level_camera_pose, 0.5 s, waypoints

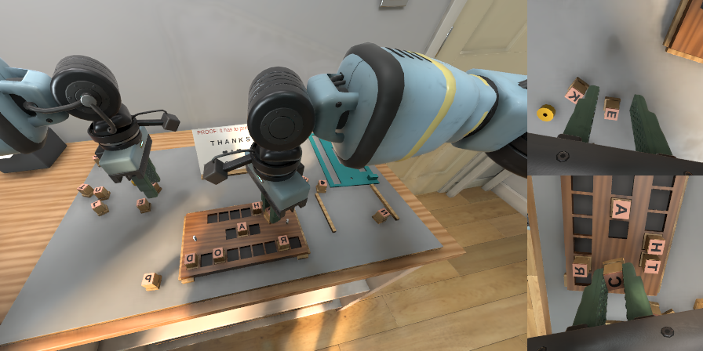R 15 314 199, -1 100 0, -49 -1 87, 17. L -244 321 271, 0 100 0, 25 0 -97, 34. Base. Head 0 47. Camera 1223, 0 73 68, 100 0 0
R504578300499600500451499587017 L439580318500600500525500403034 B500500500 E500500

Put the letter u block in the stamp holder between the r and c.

R498581288500600500480500598000 L406581322500600499528499404034
